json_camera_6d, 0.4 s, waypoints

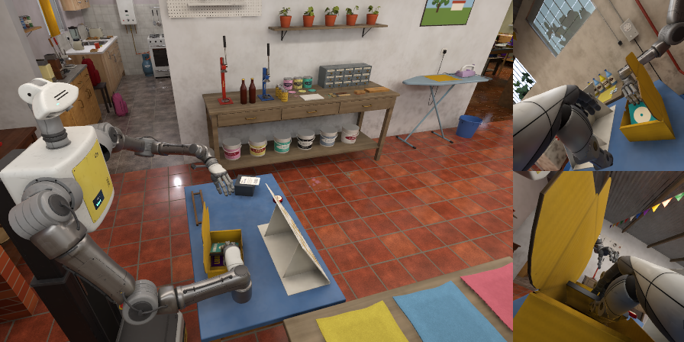R -139 354 1235, -31 13 94, -6 -99 12, 6, tips 16 36 135, 25 57 135, 7 58 135, -12 57 131. L -164 105 1389, 29 95 13, -51 4 86, 82, tips 11 -2 134, 25 -101 136, 6 -101 135, -11 -102 131. Base. Camera 1821, 0 -84 -54
{"right": {"position": [-0.139, 0.354, 1.235], "rotation": [-0.949, 0.025, -0.313, -0.065, -0.991, 0.118], "gripper": 0.006, "thumb": [0.016, 0.036, 0.135], "index": [0.025, 0.057, 0.135], "middle": [0.007, 0.058, 0.135], "ring": [-0.012, 0.057, 0.131]}, "left": {"position": [-0.164, 0.105, 1.389], "rotation": [-0.810, 0.312, -0.497, -0.512, 0.037, 0.858], "gripper": 0.082, "thumb": [0.011, -0.002, 0.134], "index": [0.025, -0.101, 0.136], "middle": [0.006, -0.101, 0.135], "ring": [-0.011, -0.102, 0.131]}, "base": [0.000, 0.000, 0.000]}

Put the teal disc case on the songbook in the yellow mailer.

{"right": {"position": [-0.141, 0.356, 1.235], "rotation": [-0.950, 0.017, -0.312, -0.068, -0.986, 0.154], "gripper": 0.005, "thumb": [0.016, 0.035, 0.135], "index": [0.025, 0.058, 0.135], "middle": [0.007, 0.059, 0.135], "ring": [-0.012, 0.058, 0.131]}, "left": {"position": [-0.163, 0.106, 1.389], "rotation": [-0.808, 0.312, -0.500, -0.515, 0.038, 0.856], "gripper": 0.084, "thumb": [0.011, -0.001, 0.134], "index": [0.025, -0.101, 0.136], "middle": [0.006, -0.101, 0.135], "ring": [-0.011, -0.102, 0.131]}, "base": [0.000, 0.000, -0.001]}
